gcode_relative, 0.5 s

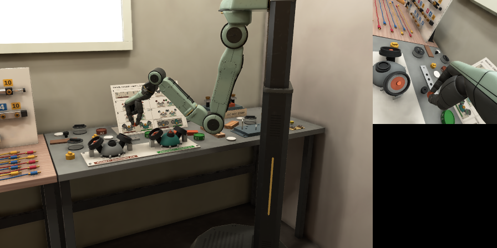R 550 28 120, 0 -1 -100, 98 -22 0, 0, tips 19 42 148, 22 67 150, 8 54 76, -13 51 67. Base. Camera -72 1547 568, 22 -94 -27, -97 -23 0

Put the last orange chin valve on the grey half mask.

G91 G1 X31.3 Y111.1 Z23.6 A-0.2 B-0.3 C4.6 S0.0
